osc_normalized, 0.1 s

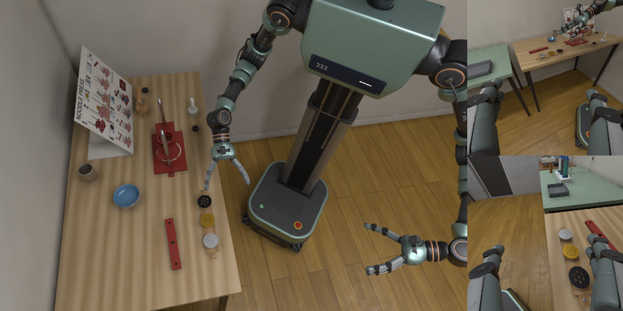R 456 -207 172, 67 55 -50, 61 -79 -4, 126, tips 0 -75 146, 12 74 147, -12 74 147. L 442 299 216, 29 -86 -41, -96 -27 -12, 126, tips 0 75 145, 12 -74 147, -12 -74 147. Base. Camera 913 21 1152, -49 -23 -84, -49 87 5

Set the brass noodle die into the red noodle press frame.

[0.003, 0.004, -0.001, 0.000, 0.000, 0.000, -1.00, 0.000, 0.000, 0.000, 0.000, 0.000, 0.000, 0.000, 0.000, 0.000, 0.005, 0.002, -0.003, 0.000, 0.000, 0.000, -1.00, 0.000, 0.000, 0.000, 0.000, 0.000, 0.000, 0.000, 0.000, 0.000, 0.000, 0.000, 0.000]
